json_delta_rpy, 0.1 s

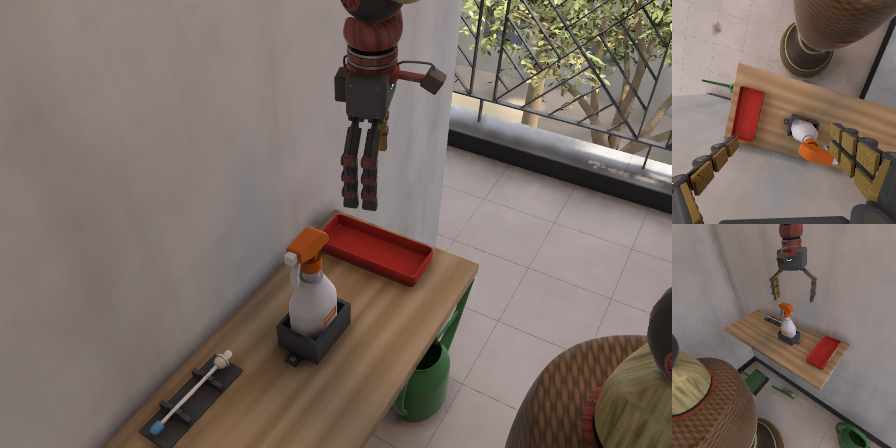R 430 -258 1152, 0 0 -100, 4 100 0, 132. Base. Camera 316 489 1715, 17 -74 -65, -98 -20 -2

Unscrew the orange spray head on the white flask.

{"arm": {"position": {"x": 3.6, "y": 2.3, "z": -0.6}, "rotation": {"roll": 0.0, "pitch": 0.1, "yaw": -3.1}, "grip": 0.70}}
